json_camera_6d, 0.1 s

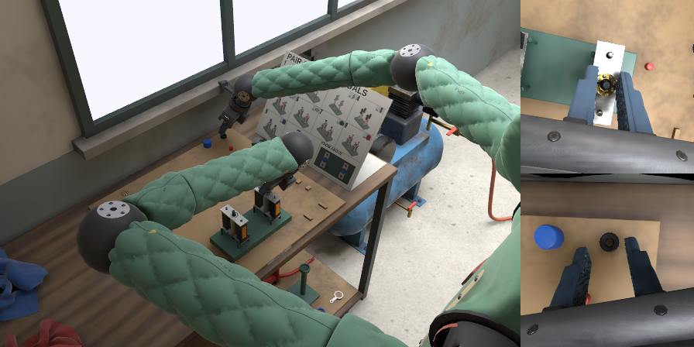R -116 -153 1667, -37 52 77, 52 -57 64, 35. L 18 39 1328, -31 45 84, 72 -46 51, 19. Camera 1050, -1 -75 -66
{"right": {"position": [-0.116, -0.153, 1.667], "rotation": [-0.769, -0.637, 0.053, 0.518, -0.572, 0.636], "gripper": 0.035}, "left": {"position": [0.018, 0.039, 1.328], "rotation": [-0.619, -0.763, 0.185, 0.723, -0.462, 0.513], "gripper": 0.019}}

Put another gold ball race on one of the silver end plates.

{"right": {"position": [-0.116, -0.153, 1.667], "rotation": [-0.769, -0.637, 0.053, 0.518, -0.572, 0.635], "gripper": 0.035}, "left": {"position": [0.017, 0.040, 1.328], "rotation": [-0.621, -0.761, 0.188, 0.723, -0.463, 0.512], "gripper": 0.032}}
